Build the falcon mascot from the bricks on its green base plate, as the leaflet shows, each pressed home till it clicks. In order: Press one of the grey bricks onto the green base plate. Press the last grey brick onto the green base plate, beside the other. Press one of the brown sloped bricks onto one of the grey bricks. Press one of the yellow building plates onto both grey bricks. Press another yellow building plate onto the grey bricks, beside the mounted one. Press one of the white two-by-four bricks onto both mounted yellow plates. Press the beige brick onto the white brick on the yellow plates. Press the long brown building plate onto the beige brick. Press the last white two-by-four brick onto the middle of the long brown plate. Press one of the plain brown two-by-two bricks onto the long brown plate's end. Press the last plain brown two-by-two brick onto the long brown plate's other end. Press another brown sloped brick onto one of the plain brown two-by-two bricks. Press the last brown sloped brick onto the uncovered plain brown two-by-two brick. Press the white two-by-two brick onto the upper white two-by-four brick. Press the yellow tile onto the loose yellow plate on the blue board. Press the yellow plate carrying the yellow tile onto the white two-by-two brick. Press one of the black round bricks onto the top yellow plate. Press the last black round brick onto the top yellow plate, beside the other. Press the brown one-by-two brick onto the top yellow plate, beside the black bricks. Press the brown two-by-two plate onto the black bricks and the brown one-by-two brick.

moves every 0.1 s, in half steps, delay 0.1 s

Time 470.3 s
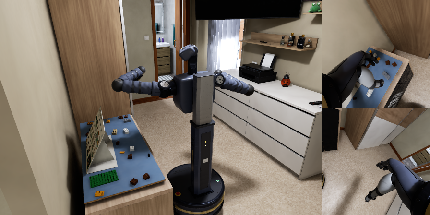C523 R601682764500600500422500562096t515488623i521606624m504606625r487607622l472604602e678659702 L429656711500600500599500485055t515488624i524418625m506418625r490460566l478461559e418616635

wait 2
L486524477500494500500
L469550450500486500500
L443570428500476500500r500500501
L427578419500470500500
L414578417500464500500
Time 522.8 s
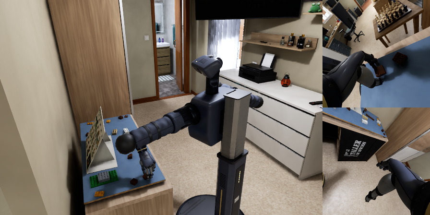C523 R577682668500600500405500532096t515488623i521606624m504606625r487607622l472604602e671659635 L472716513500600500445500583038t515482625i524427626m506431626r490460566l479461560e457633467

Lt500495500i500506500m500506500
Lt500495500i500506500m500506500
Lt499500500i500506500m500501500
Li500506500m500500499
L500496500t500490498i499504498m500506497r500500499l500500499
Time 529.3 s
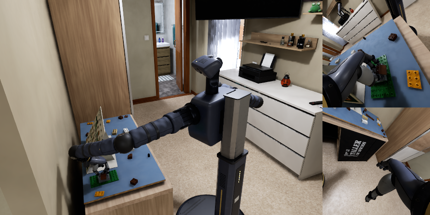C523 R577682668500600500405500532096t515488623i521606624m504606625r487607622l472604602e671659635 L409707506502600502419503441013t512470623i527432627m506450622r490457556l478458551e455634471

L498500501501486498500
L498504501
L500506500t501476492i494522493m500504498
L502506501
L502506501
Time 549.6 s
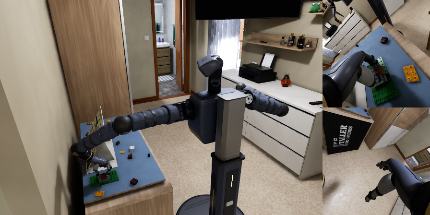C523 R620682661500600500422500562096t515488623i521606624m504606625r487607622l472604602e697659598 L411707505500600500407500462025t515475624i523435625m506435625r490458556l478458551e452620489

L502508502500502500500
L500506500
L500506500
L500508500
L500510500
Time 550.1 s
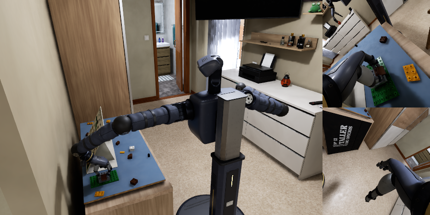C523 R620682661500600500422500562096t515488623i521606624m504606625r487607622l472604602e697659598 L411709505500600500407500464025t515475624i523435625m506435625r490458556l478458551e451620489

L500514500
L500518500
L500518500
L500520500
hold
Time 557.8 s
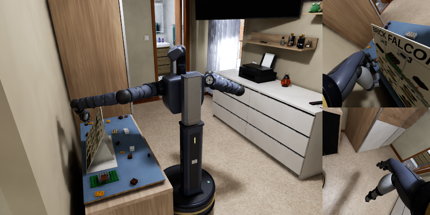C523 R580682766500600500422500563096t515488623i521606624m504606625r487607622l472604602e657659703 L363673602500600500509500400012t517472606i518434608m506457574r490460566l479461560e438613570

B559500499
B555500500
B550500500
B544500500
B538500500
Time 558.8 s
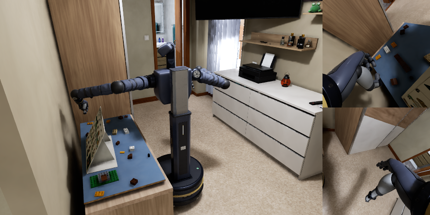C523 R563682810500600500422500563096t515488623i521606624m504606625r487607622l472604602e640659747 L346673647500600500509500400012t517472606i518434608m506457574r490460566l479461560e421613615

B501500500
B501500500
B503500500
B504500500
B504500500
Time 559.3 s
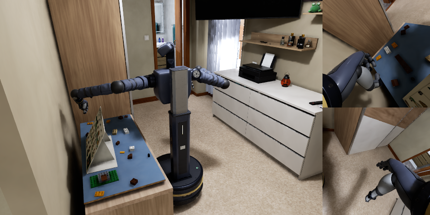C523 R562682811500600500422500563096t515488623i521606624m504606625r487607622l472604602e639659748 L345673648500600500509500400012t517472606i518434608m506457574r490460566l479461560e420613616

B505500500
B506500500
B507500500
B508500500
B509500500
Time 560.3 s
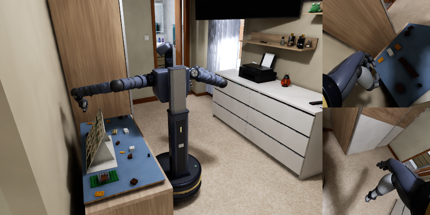C523 R559682819500600500422500563096t515488623i521606624m504606625r487607622l472604602e636659756 L342673656500600500509500400012t517472606i518434608m506457574r490460566l479461560e418613624

B511500499
B511500499
B511500500
B510500500
B510500500
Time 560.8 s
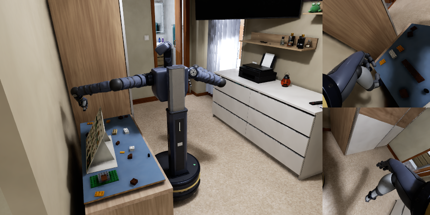C523 R558682825500600500422500563096t515488623i521606624m504606625r487607622l472604602e634659761 L340673661500600500509500400012t517472606i518434608m506457574r490460566l479461560e415613630

B510500500
B509500500
B508500500
B508500500
B508500500
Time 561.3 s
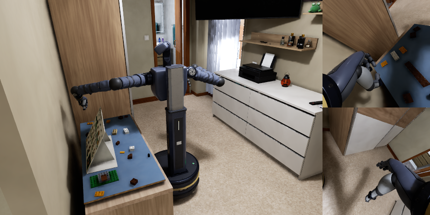C523 R556682829500600500422500563096t515488623i521606624m504606625r487607622l472604602e633659766 L338673666500600500509500400012t517472606i518434608m506457574r490460566l479461560e414613634

B507500500
B505500500
B504500500
B504500500
hold
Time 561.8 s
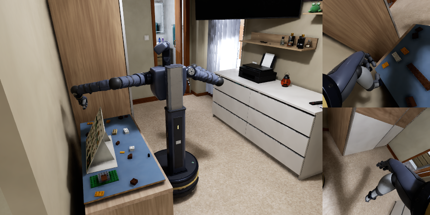C523 R555682832500600500422500563096t515488623i521606624m504606625r487607622l472604602e631659769 L337673669500600500509500400012t517472606i518434608m506457574r490460566l479461560e412613637

B501500500
hold
hold
B501500500
hold
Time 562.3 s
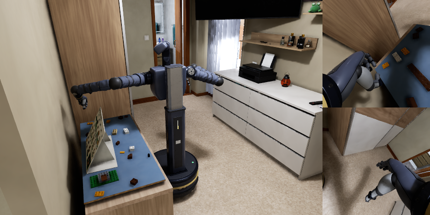C523 R554682833500600500422500563096t515488623i521606624m504606625r487607622l472604602e631659770 L337673670500600500509500400012t517472606i518434608m506457574r490460566l479461560e412613638

B501500500
B502500500
hold
B502500500
B503500500
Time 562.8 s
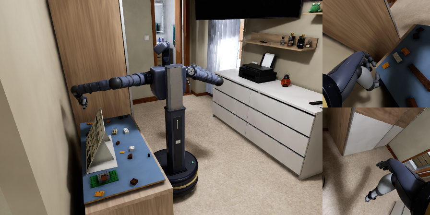C523 R554682834500600500422500563096t515488623i521606624m504606625r487607622l472604602e631659770 L336673671500600500509500400012t517472606i518434608m506457574r490460566l479461560e412613639

B504500500
B504500500
B504500500
B504500500
B504500500
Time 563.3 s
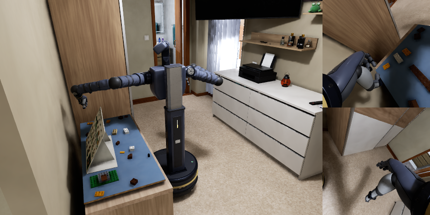C523 R553682836500600500422500563096t515488623i521606624m504606625r487607622l472604602e630659772 L336673672500600500509500400012t517472606i518434608m506457574r490460566l479461560e411613641

B504500500
B504500500
B505500500
B505500500
B505500500
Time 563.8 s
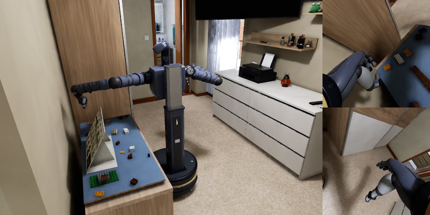C523 R553682838500600500422500563096t515488623i521606624m504606625r487607622l472604602e629659774 L335673674500600500509500400012t517472606i518434608m506457574r490460566l479461560e410613643

B505500500
B506500500
B506500500
B505500500
B505500500
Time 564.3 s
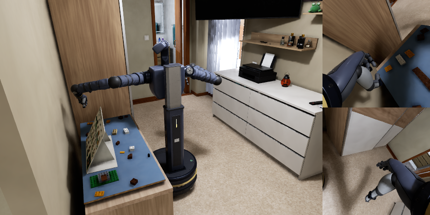C523 R551682840500600500422500563096t515488623i521606624m504606625r487607622l472604602e628659777 L334673677500600500509500400012t517472606i518434608m506457574r490460566l479461560e409613646

B506500500
B506500500
B505500500
L500500500 B505500500
B505500500
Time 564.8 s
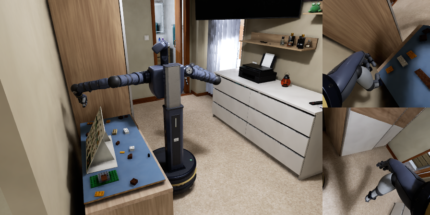C523 R550682843500600500422500563096t515488623i521606624m504606625r487607622l472604602e627659780 L333673680500600500509500400012t517472606i518434608m506457574r490460566l479461560e408613648

B505500500
B505500500
B505500500
B505500500
B504500500
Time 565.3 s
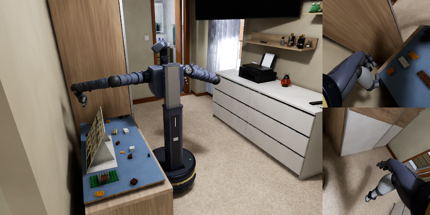C523 R549682846500600500422500563096t515488623i521606624m504606625r487607622l472604602e626659782 L332673682500600500509500400012t517472606i518434608m506457574r490460566l479461560e407613651

B504500500
B504500500
B504500500
B503500500
B503500500
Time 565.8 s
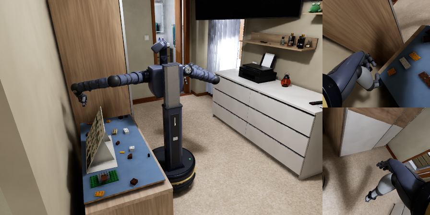C523 R549682848500600500422500563096t515488623i521606624m504606625r487607622l472604602e625659784 L331673685500600500509500400012t517472606i518434608m506457574r490460566l479461560e406613653

B503500500
hold
B502500500
hold
B501500500
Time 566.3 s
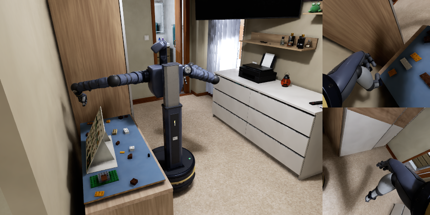C523 R548682849500600500422500563096t515488623i521606624m504606625r487607622l472604602e625659786 L331673686500600500509500400012t517472606i518434608m506457574r490460566l479461560e406613654

hold
B501500500
B503500500
B512500500
B524500500
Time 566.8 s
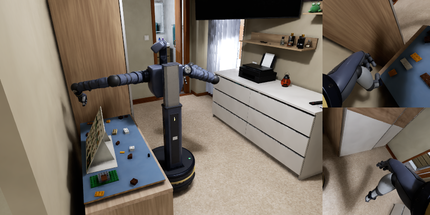C523 R548682850500600500422500563096t515488623i521606624m504606625r487607622l472604602e625659786 L330673686500600500509500400012t517472606i518434608m506457574r490460566l479461560e406613655

B530500500
B524500499
hold
hold
hold
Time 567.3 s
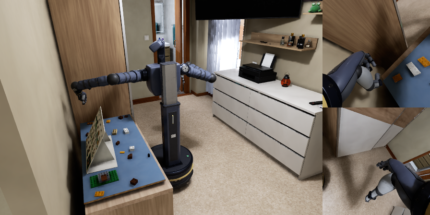C523 R543683861500600499422500562096t515488623i521606624m504606625r487607622l472604602e621659797 L327673696500600500510500400012t517472606i518434608m506457574r490460566l479461560e402613664

hold
hold
hold
hold
L502528496 B500500500
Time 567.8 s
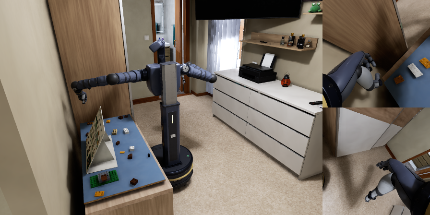C523 R544682860500600500423500563096t515488623i521606624m504606625r487607622l472604602e621659796 L326673698500600500508500400012t517472606i518434608m506457574r490460566l479461560e401613666

L502562500
L502592502
L504610500e490544501
L506612496500498500500
L508602495
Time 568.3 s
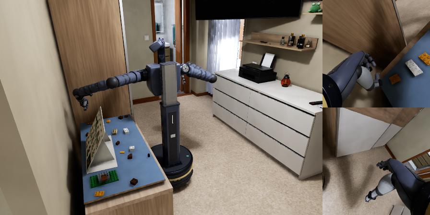C523 R545682860500600500423500563096t515488623i521606624m504606625r487607622l472604602e621659796 L327691698500600500508500400012t517472606i518434608m506457574r490460566l479461560e400621665

L508588499
L506572500
L504556496
L502540496
R500500500 L502520500
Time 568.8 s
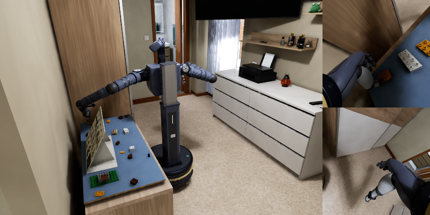C523 R545682860500600500423500563096t515488623i521606624m504606625r487607622l472604602e621659796 L328714697500600500509500400012t517472606i518434608m506457574r490460566l479461560e398633667

hold
hold
hold
L498500500
hold
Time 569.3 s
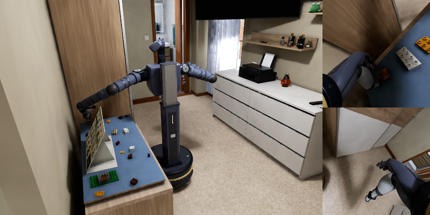C523 R545682860500600500423500563096t515488623i521606624m504606625r487607622l472604602e621659796 L329716697500600500509500400012t517472606i518434608m506457574r490460566l479461560e398635667

L498490494
L497474482
L494480478
L497510486e492506505
L498526494e490512507
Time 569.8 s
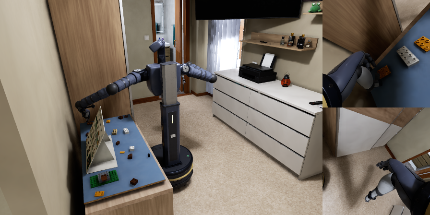C523 R545682860500600500423500563096t515488623i521606624m504606625r487607622l472604602e621659796 L328713693500600500509500400012t517472606i518434608m506457574r490460566l479461560e398633667

Le492504505
hold
hold
hold
L500500500
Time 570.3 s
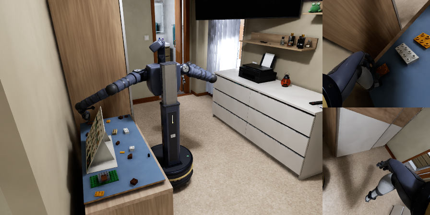C523 R545682860500600500423500563096t515488623i521606624m504606625r487607622l472604602e621659796 L328716693500600500509500400012t517472606i518434608m506457574r490460566l479461560e396635668

L500504500
L500514500e504520500
L500524500e502534502
L500522500e498526504
L500514500e500514502
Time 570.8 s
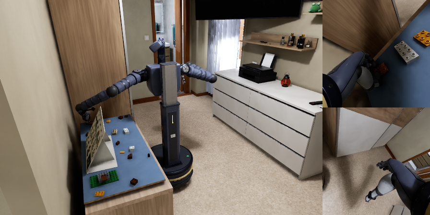C523 R544682860500600500423500563096t515488623i521606624m504606625r487607622l472604602e621659796 L328720693500600500509500400012t517472606i518434608m506457574r490460566l479461560e397638668

L500508500e498504502
Le500502500
hold
hold
Lt500496500i500503501
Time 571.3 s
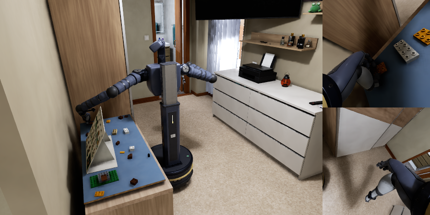C523 R545682860500600500423500563096t515488623i521606624m504606625r487607622l472604602e621659796 L328721693500600500509500400012t517472606i518434607m506457574r490460566l479461560e397640668

Lt500495500i500504501
Li500504501
Lt500501500i500505501
Li500501500
Lt501496498i501504498m500500499r500500499l500500499
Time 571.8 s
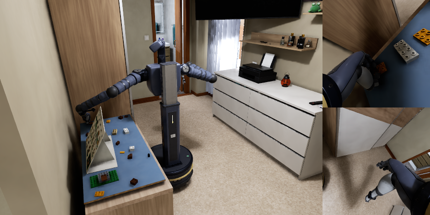C523 R545682860500600500423500563096t515488623i521606624m504606625r487607622l472604602e621659796 L328721693500600500509500400008t517471607i518439608m506457574r490460566l479461560e397640668

Lt501490496i501507496m500500497r500500497l500500497
L500502498t501487494i502511494l501500497
L500496500500502500500m500500497r500500497
L500470506500504500500t501487494i502512494m500500497r500500497l501499498
L499436512500508500500t501489495i502511495m500500497r500500497l501500498
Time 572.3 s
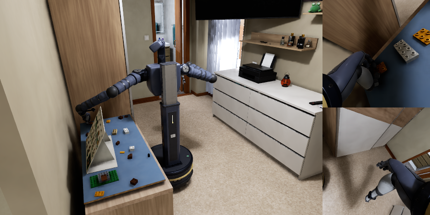C523 R544682860500600500423500563096t515488623i521606624m504606625r487607622l472604602e621659796 L328720693500600500508500400007t517470607i518438608m506457571r490460563l479461557e397640668

L500400522500520500500t501493497i501508497m500500497r500500497l500500498
L500378532500532500500t501494497i501507497m500500497r500500497l500500498
Re500498500 L501368536500542500500m500500497l500500498e481438512
L500366532500548498500t501493496i502508496m500500497r500499497l500499498e473440520
L500368528500548498500t501491496i502510495m500500497l500499498
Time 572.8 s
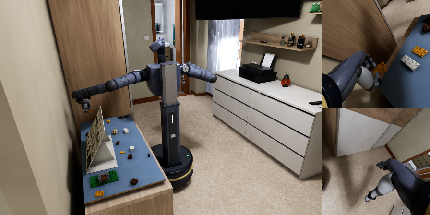C523 R544682860500600500423500563096t515488623i521606624m504606625r487607622l472604602e621659796 L328690700499600500482500402007t517470607i518438608m506457566r491460559l479460553e396627668

L500374524500544498500t501490495i502511494m500499498
L499390518502536498500t501489494r499499499l500499499
L499408514502528498500t501487493i502513493m500499499l500499499
L501430508500518498500r499498499
L500450506500512500500
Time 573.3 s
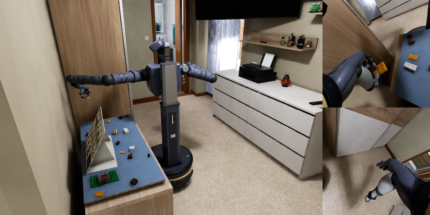C523 R544682860500600500423500563096t515488623i521606624m504606625r487607622l472604602e621658796 L327661705500600500451500413008t518470607i518438608m506455563r490458556l478458551e389617674

L500472504i503513493
Lt501489495i502511494
Lt500493496i501508496
Lt500495497i501506497
hold
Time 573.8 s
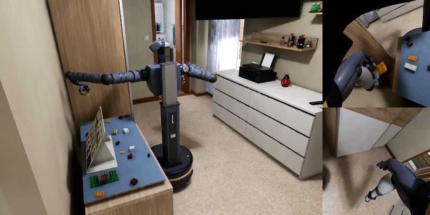C523 R544682860500600500423500563096t515488623i521606624m504606625r487607622l472604602e621658796 L328656706500600500447500415008t517470607i518438608m506455563r490457556l478458551e387615675

Li501507497 B497500500
B492500500
B486500501
B480500503
B473500505
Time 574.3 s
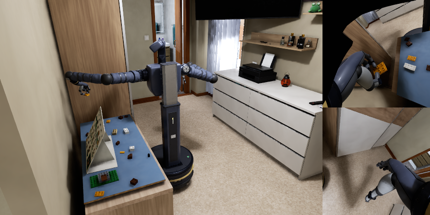C523 R547682856500600500423500564096t515488623i521606624m504606625r487607622l472604602e622658793 L328656704500600500447500415008t517470607i518438608m506455563r490457556l478458551e388615674

B466499507
B460499510
B455499513
B449499516
Lt500494497i502508496 B447499510
